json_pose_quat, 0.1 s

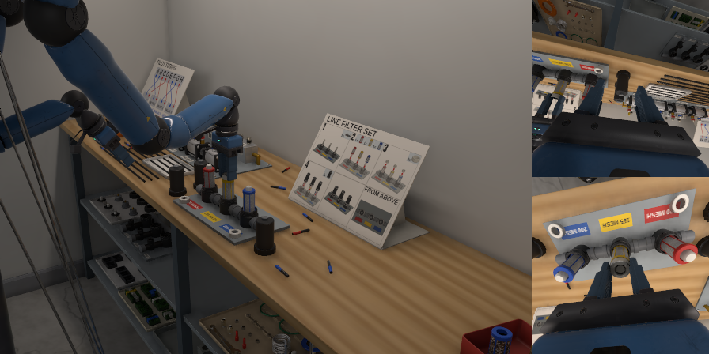R 581 0 134, 1 0 -100, 0 100 0, 33. L 355 220 166, 57 0 -82, 0 100 0, 55. Base. Camera -237 -1327 711, 55 76 -35, 81 -58 0
{"right": {"position": [0.581, 0.000, 0.134], "rotation": [0.003, 0.001, 1.000, -0.001], "gripper": 0.033}, "left": {"position": [0.355, 0.220, 0.166], "rotation": [0.301, 0.000, 0.954, -0.001], "gripper": 0.055}, "base": [0.000, 0.000, 0.000]}

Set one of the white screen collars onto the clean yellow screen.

{"right": {"position": [0.580, 0.000, 0.133], "rotation": [-0.001, 0.001, 1.000, 0.002], "gripper": 0.053}, "left": {"position": [0.354, 0.220, 0.166]}}
